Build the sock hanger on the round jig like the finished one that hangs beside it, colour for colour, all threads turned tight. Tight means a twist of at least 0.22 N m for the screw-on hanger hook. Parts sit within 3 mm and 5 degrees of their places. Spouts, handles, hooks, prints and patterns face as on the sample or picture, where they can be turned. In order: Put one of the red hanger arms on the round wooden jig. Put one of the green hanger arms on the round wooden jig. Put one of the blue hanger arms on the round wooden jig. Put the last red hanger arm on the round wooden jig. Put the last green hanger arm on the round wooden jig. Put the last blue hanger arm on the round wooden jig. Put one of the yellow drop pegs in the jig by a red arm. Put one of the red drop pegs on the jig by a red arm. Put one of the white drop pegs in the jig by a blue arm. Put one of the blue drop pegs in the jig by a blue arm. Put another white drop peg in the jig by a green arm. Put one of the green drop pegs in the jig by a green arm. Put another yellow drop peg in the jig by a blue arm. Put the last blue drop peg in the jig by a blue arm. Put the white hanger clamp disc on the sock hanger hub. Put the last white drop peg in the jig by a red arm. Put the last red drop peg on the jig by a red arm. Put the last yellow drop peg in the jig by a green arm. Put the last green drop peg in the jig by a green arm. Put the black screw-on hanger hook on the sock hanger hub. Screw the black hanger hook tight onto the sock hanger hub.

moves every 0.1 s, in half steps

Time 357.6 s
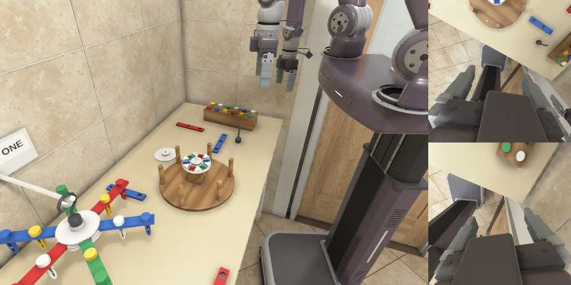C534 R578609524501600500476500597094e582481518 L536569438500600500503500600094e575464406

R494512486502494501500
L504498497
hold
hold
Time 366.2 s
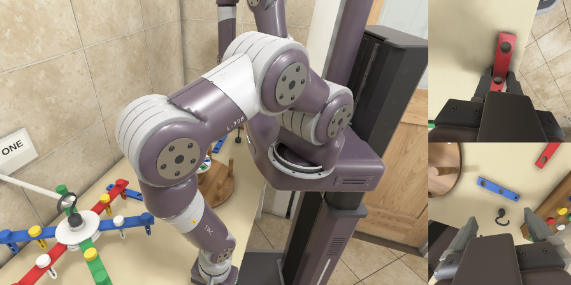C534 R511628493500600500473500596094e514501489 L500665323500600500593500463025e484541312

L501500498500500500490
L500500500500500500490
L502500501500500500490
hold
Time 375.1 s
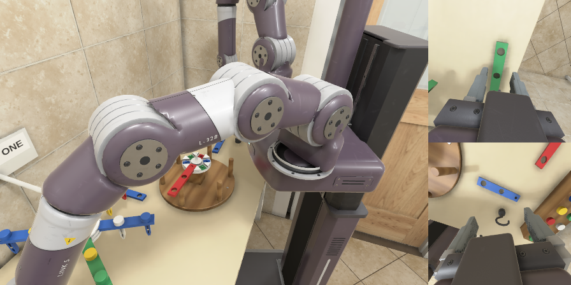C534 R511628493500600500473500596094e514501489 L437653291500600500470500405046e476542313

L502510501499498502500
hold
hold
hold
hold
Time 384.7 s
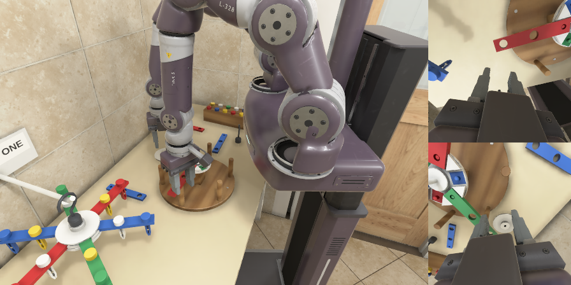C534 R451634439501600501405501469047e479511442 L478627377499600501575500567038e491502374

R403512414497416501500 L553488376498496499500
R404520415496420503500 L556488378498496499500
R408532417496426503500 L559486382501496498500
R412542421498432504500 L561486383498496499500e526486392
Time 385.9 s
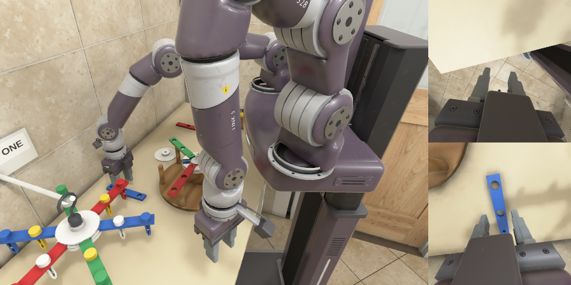C534 R420655412500600500465500406047e468549425 L502622328500600500572500570038e503495328

L502498501
hold
R501498503
L501498503
hold
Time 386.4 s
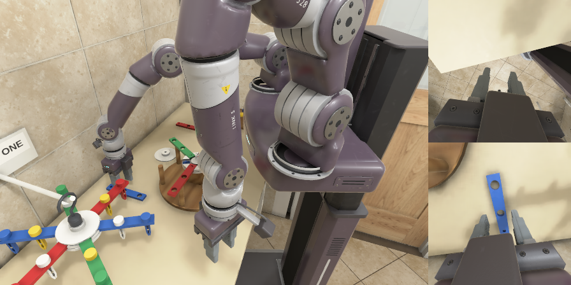C534 R420655412500600500465500406047e468549425 L502622328500600500571500570038e503495328

hold
hold
R504520502
R504542500 L504498502
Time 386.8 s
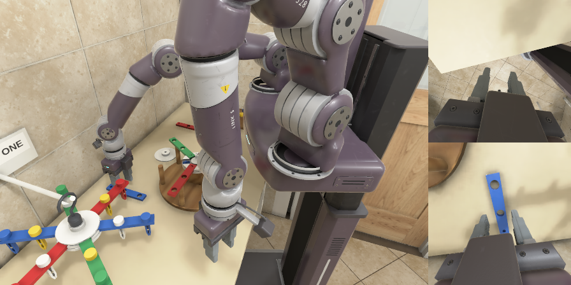C534 R420656412500600500465500406047e468550425 L502622328500600500572500570038e503495329

R503548499
R500538500500500500500
R502522501
hold
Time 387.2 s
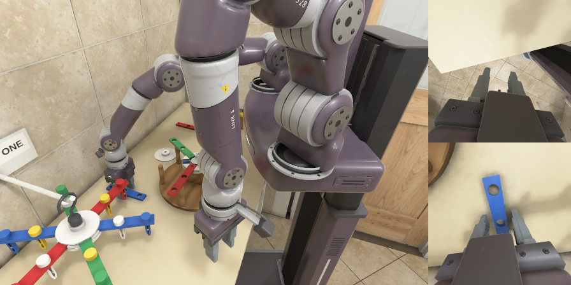C534 R420665412500600500465500406047e468559425 L502622328500600500572500570038e503495329

hold
hold
R501498503500500500460
R501498503500500500460
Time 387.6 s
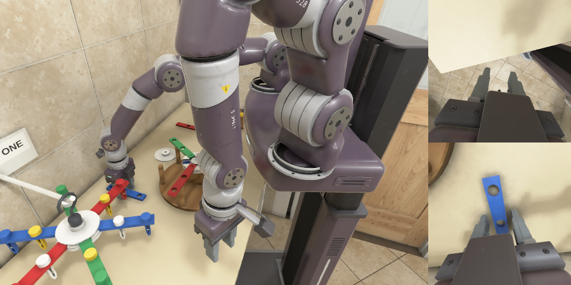C534 R420665412500600500465500406047e468559425 L502622328500600500572500570038e503495329

R502498501500500500460
R504498502500500500475
hold
hold
R502498501
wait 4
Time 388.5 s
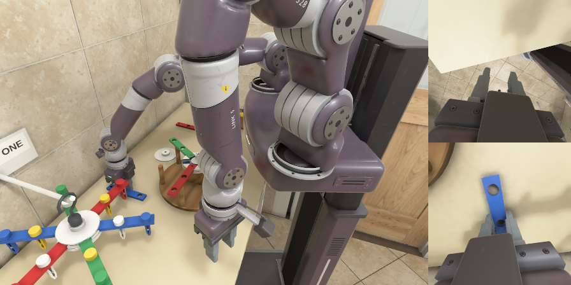C534 R420665412500600500465500406025e468559425 L502622328500600500572500570038e503495329

R504474502498512499500
R505450503498530499500
R512430504500560500500
R523424507502586501500
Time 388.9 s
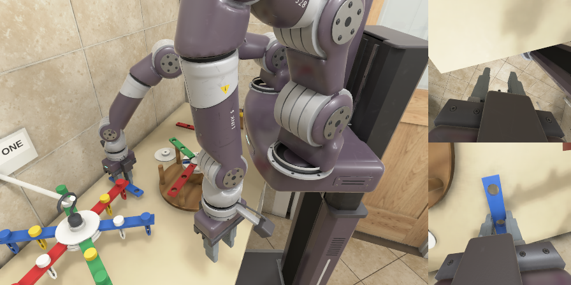C534 R422655412500600499437499422025e468549425 L502622328500600500572500570038e503495328

R533426510500602500500
R543436513501608498500
R548448516501610498500
R550458517501608498500
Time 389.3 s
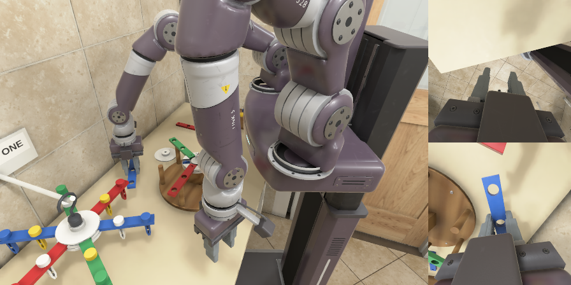C534 R429643414499600500402499480025e471531426 L502622328500600500572500570038e503495328

R553464519501608498500
R558470519501610498500
R562474519500610500500
R566476521500608500500
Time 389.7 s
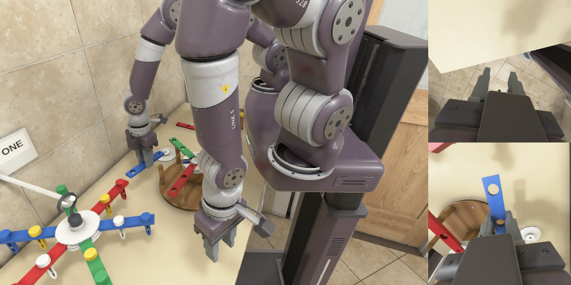C534 R442637419499600500423499564025e476520427 L502622328500600500572500570038e503495329

R571476523501606498500
R573478524499602497500
R563490521500580500500
R550502517500556500500e504486502 Le502500501
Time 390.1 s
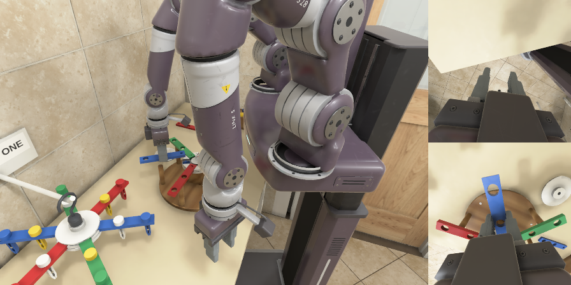C534 R456634423499600500479499598025e482512429 L503622329500600500572500570038e503495329

R529506508501530498500
hold
hold
hold
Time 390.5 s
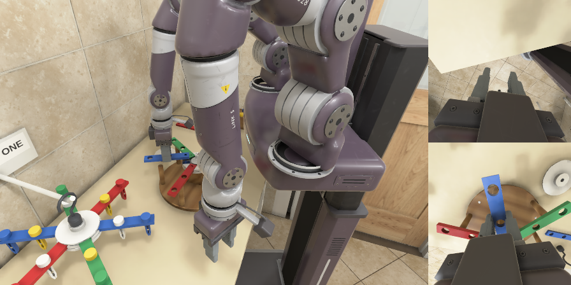C534 R458634423500600501487499599025e481511429 L502622328500600500572500570038e503495329

R502506501
R500516500
R498520499
R500518500
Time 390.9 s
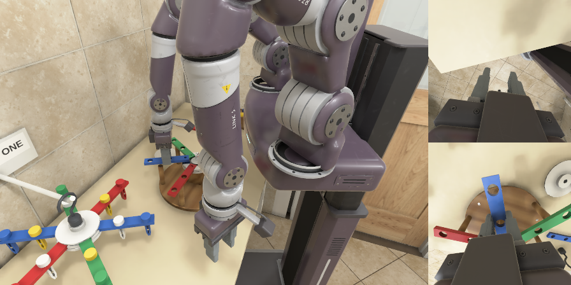C534 R458638423500600501487499599025e480514429 L502622329500600500572500570038e503495329

R502518501
R502516501
R502508501
hold
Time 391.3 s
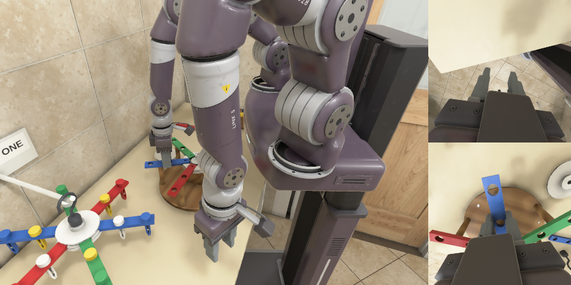C534 R458641423500600501487499599025e478517428 L502622328500600500572500570038e503495329

hold
hold
R502500501500502500513
hold
hold
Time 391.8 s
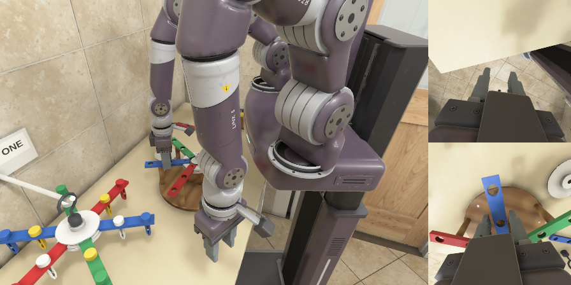C534 R458641423500600501488499599038e478517428 L502622328500600500572500570038e503495329

hold
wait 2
R503476504497504501500
R503456513497512501508
R507454544500532500500
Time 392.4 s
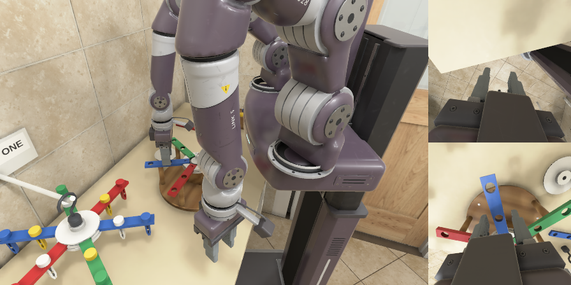C534 R458635425500600500495500600046e480513430 L502622328500600500572500570038e503495329

R509466579500556500500
R510484602500580500500
R511500614500594500500
R515508611501600498500
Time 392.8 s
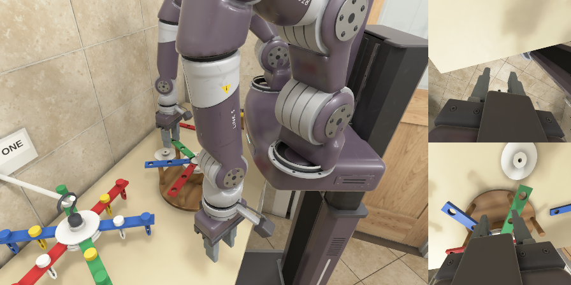C534 R460633447500600499552501586046e481508445 L502622329500600500572500570038e503495329

R514510604503602499500
R511510596503602499500
R511510591502602501500
R510510589502602501500
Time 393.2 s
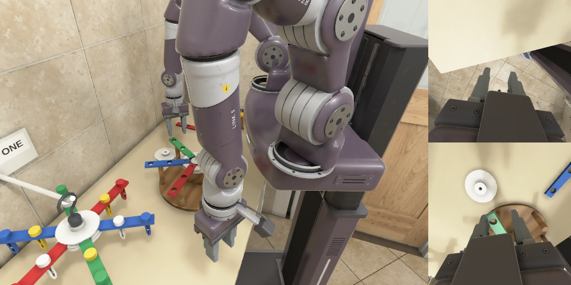C534 R462635467500600499596501527046e482510460 L502622329500600500572500570038e503495329

R509510588503602499500
R509510588503600499500
R510510589503600499500
R509510588502602501500
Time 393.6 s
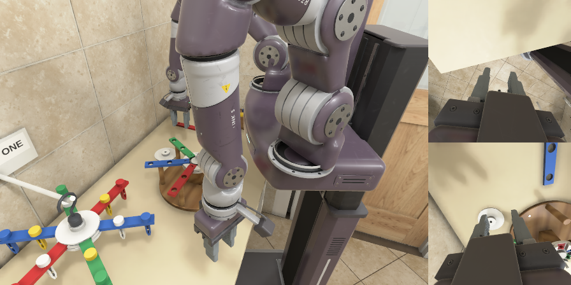C534 R464637485500600500589500455046e484513474 L502622329500600500572500570038e503495329

R509510588502602501500
R511512591503602499500
R510516593503602499500
R510522598503600499500
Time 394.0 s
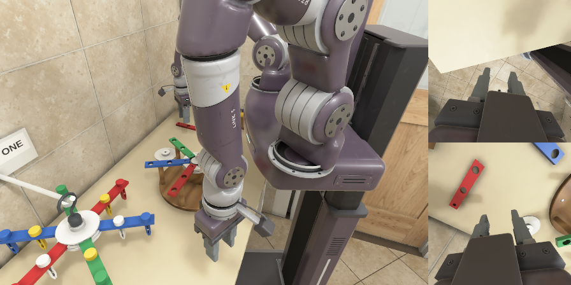C534 R465640505500600500535500406046e488518486 L502622329500600500572500570038e503495329

R510528602503600499500
R512540603502596501500
R511552596502586501500
R508554567503562499500
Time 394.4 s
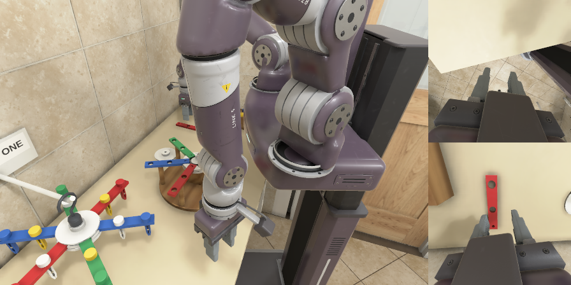C534 R468650525500600499470499405046e492530499 L502622329500600500572500570038e503495329

R505548534503538499500
R503528513502520501500
hold
hold
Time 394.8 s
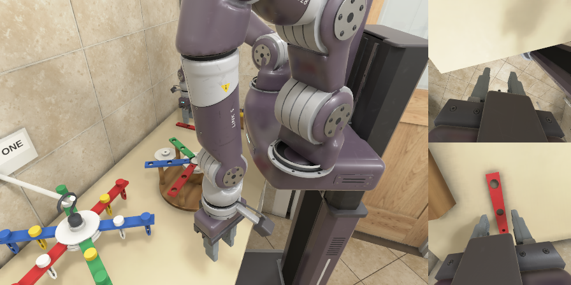C534 R468655528500600499458499409046e492538502 L502622329500600500572500570038e503495329

hold
hold
hold
R501500498
R502498496
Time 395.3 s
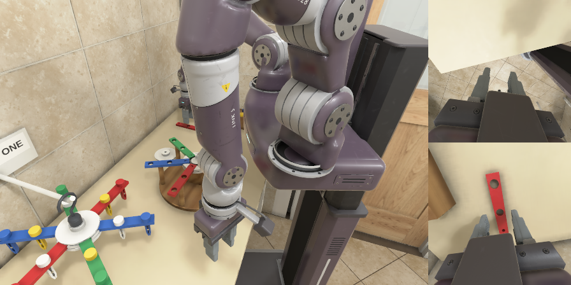C534 R468655528500600499459500409046e492538502 L502622329500600500572500570038e503495329

R502498496
hold
hold
R503520499
R507544499502502501500
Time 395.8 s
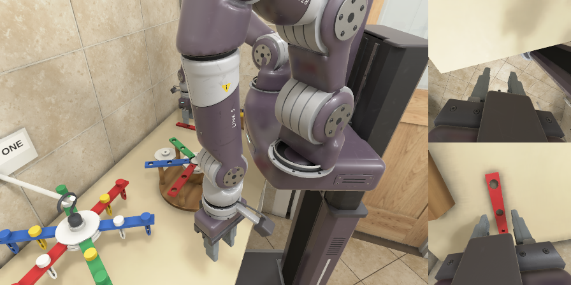C534 R468655528500600500459500409046e492539502 L502622329500600500572500570038e503495329

R507550499
R503538499
R501520498
hold
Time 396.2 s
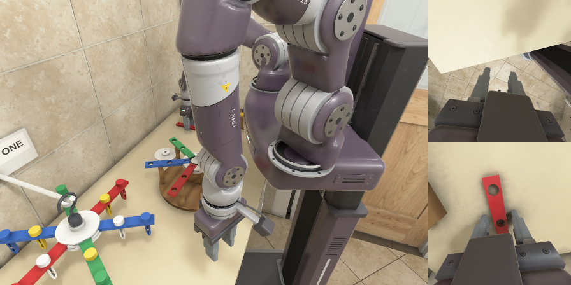C534 R468665528500600500458500409046e491547503 L502622329500600500572500570038e503495329

hold
hold
R503498499500500500460
R503498499500500500460
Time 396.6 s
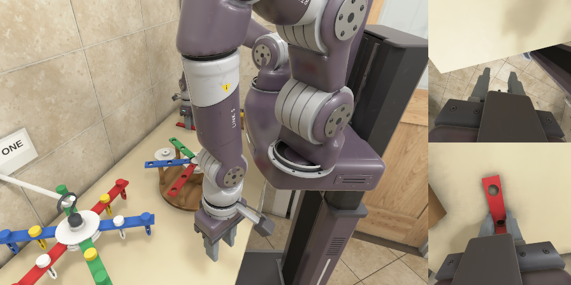C534 R468665528500600500458500409026e491547503 L502622329500600500572500570038e503495329

R502498501500500500474
hold
R501498498
hold
hold
R503498499
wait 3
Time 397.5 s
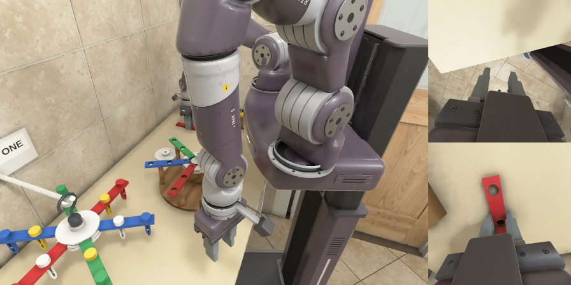C534 R468665528500600500458500409025e492547503 L502622329500600500572500570038e503495329

R504480493500496500500
R507462481500490500500
R518452448500476500500
R528448415500460500500
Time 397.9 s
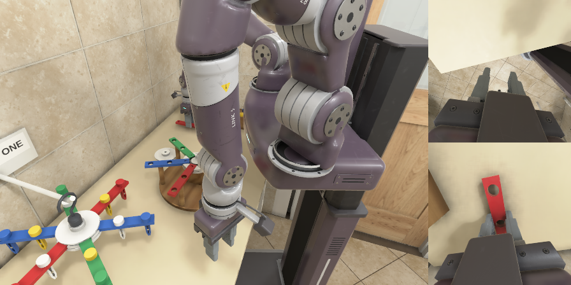C534 R469661525500600500463500407025e491539500 L502622329500600500572500570038e503495329

R535450392498444499500
R539452385498434499500
R540456383498426499500
R539456381498420499500
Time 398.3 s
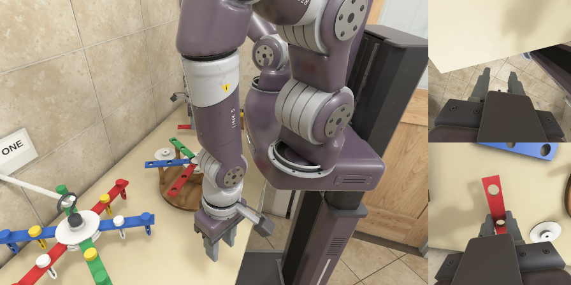C534 R477649500499600501512501401025e490524489 L502622329500600500572500570038e503495329

R541456382498418499500
R540456383498418499500
R541458382499420497500
R543458382499424497500
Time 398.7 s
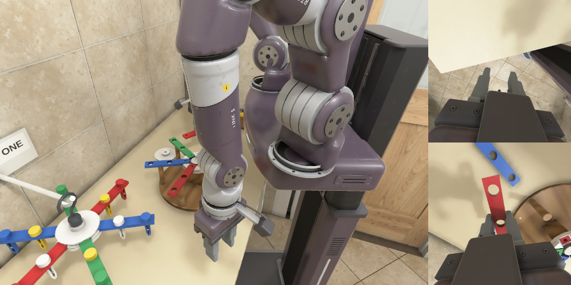C534 R485640475499600501566501424025e489513472 L502622329500600500572500570038e503495329

R541460386498432499500
R537466393498444499500
R531484419498462499500
R520500447496476498500
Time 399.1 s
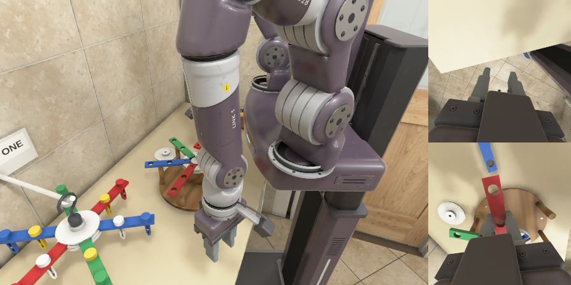C534 R492634453500600502590501457025e489507453 L502622328500600500572500570038e503495329

R510506476
R504502493497496501500
Re462504500
R502500501500500500500
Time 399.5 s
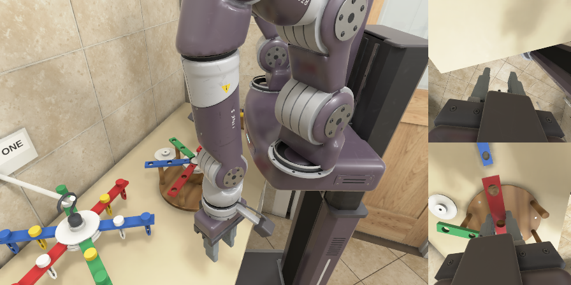C534 R493634450500600500592500461025e488507450 L502622329500600500571500570038e503495329

Re460504499
Re467504499
Re471502499
hold
hold
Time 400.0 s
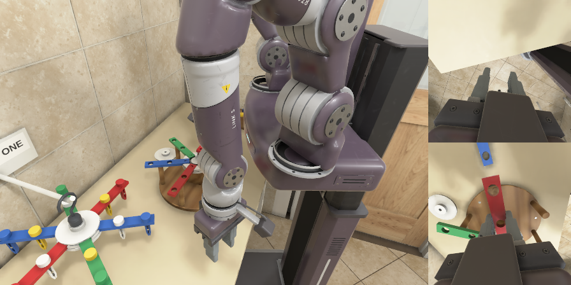C534 R493635450500600500592500461025e487508450 L502622329500600500572500570038e503495329

R503506504
R503516504
R501520503
R501520503
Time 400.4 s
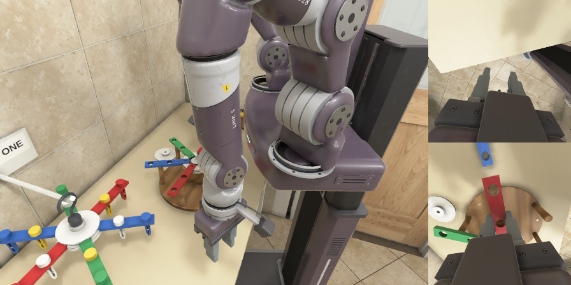C534 R493638450500600500592500461025e485511451 L502622329500600500572500570038e503495329

R502518501
R502516501
R502508501
hold
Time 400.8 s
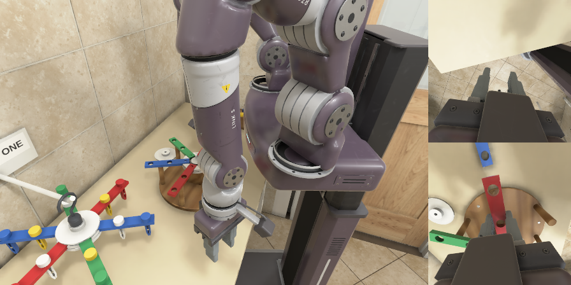C534 R493641450500600500592500461025e483515451 L502622329500600500572500570038e503495329

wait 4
R504500502
hold
hold
hold
R502500501500500500513
hold
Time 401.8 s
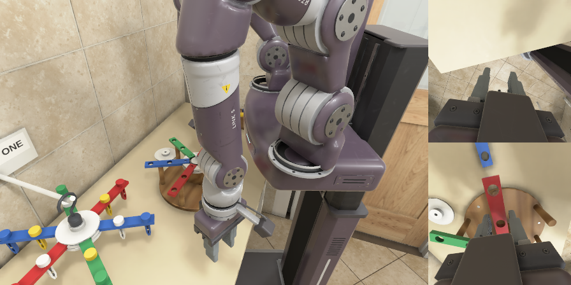C534 R493641451500600500592500461038e483515451 L502622329500600500572500570038e503495329

hold
hold
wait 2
R503480499
R503458499
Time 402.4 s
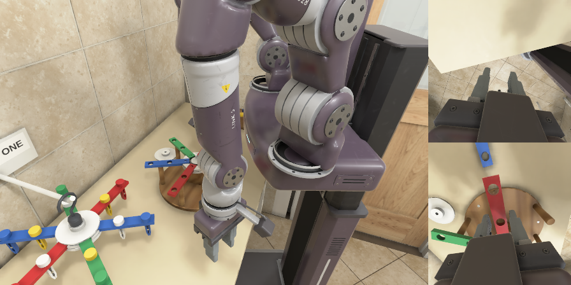C534 R493640451500600500592500461038e484513451 L502622329500600500572500570038e503495329

R502434501
R502420501
R502430501
R503452499
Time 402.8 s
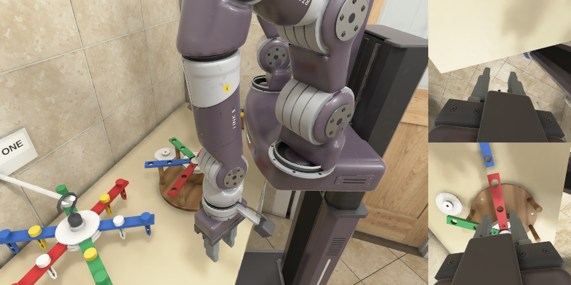C534 R493624451500600500592501461038e493498450 L503622329500600500572500570038e503495329

R502474501
hold
hold
hold
